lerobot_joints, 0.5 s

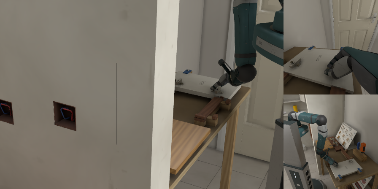R joints 100 84 113 -72 61, 15 -465 58, 43 -58 -69, -81 -58 -2, 2, tips 15 34 124, 16 57 126, 6 44 71. Torso joints 921. Base. Camera 1018 1067 825, -37 -84 -41, -92 39 2
{"j1.pos": 100.0, "j2.pos": 83.7, "j3.pos": 113.1, "j4.pos": -72.5, "j5.pos": 60.9, "grip.pos": 2, "thumb_x.pos": 15.1, "thumb_y.pos": 33.9, "thumb_z.pos": 124.1, "index_x.pos": 15.9, "index_y.pos": 57.1, "index_z.pos": 125.5, "middle_x.pos": 6.3, "middle_y.pos": 44.1, "middle_z.pos": 71.3, "t1.pos": 921.2, "forward.pos": 0.0, "left.pos": 0.0, "turn_left.pos": 0.0}

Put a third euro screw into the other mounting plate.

{"j1.pos": 100.0, "j2.pos": 84.2, "j3.pos": 112.9, "j4.pos": -72.8, "j5.pos": 60.8, "grip.pos": 0, "thumb_x.pos": 15.3, "thumb_y.pos": 35.6, "thumb_z.pos": 124.3, "index_x.pos": 16.0, "index_y.pos": 55.3, "index_z.pos": 125.0, "middle_x.pos": 6.3, "middle_y.pos": 44.0, "middle_z.pos": 71.0, "t1.pos": 921.2, "forward.pos": 0.0, "left.pos": 0.0, "turn_left.pos": 0.0}
